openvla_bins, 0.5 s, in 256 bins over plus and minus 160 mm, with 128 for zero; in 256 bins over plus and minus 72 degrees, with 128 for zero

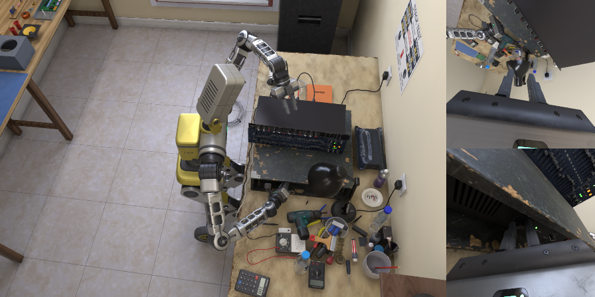R 321 174 1955, 48 -55 68, 57 -39 -72, 19. L 303 -175 1701, 35 87 36, 88 -44 20, 29. Base. Camera 2587, -6 -52 -85

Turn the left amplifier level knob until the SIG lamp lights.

130 127 127 138 78 161 22 128 128 128 128 128 128 68 128 128 128
